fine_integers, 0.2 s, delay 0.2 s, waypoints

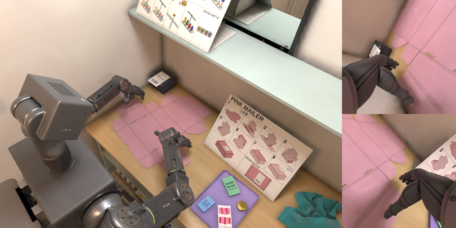R 536 81 912, -12 -1 -99, 99 7 -12, 81, tips 13 -10 103, 18 89 104, 3 90 105, -11 90 102, -24 88 86. L 565 479 911, -9 22 -97, -98 16 13, 81, tips 13 10 103, 18 -89 104, 3 -90 105, -11 -90 102, -24 -88 86. Base. Camera 31 -453 2052, 42 49 -77, 76 -65 0
53592,8080,91164,-20831,-22415,1413,8060,1258,-1040,10328,1771,8906,10424,335,8968,10526,-1051,8999,10215,-2364,8790,8573,56534,47882,91075,-19586,23412,3455,8060,1264,1033,10331,1773,-8902,10426,336,-8951,10526,-1055,-9013,10209,-2366,-8786,8575,0,0,0

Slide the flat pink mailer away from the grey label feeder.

53429,8265,87287,-20849,-22411,1332,8060,1252,-1034,10329,1776,8898,10428,330,8961,10528,-1056,8989,10218,-2368,8783,8577,56488,47707,87164,-19606,23317,3383,8060,1263,1032,10331,1775,-8901,10426,336,-8950,10526,-1056,-9013,10209,-2368,-8785,8575,40,-51,1
